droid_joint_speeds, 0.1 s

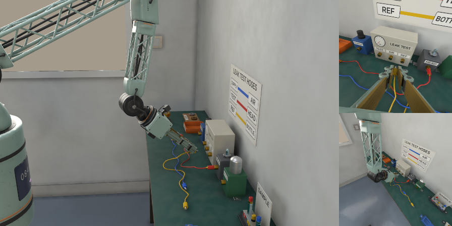R joints -31 61 132 16 -62 6, 736 324 77, 74 15 -65, 19 -98 -1, 14. Torso joints 265. Base. Camera 506 -1045 708, 9 94 -32, 100 -10 1

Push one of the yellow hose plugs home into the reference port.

[-0.07, 0.04, -0.15, 0.46, 0.13, 0.01, 1.00, 0.000, 0.000, 0.000, 0.00]
